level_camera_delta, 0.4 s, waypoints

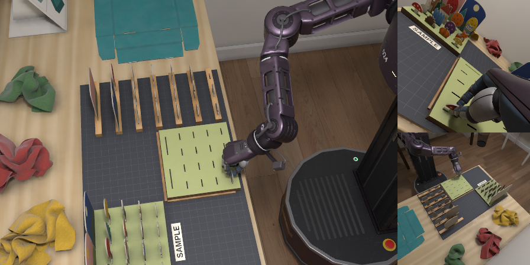R 90 1147 642, -6 100 -4, -100 -6 -6, 0, tips 12 34 105, 13 47 106, 5 37 57, -8 35 51, -18 34 46. Base. Camera 1206, 0 83 56, 100 0 0

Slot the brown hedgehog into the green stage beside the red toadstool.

R500500500500500500508t500491499i499508499m500500502r500500502l500499502 B500500500
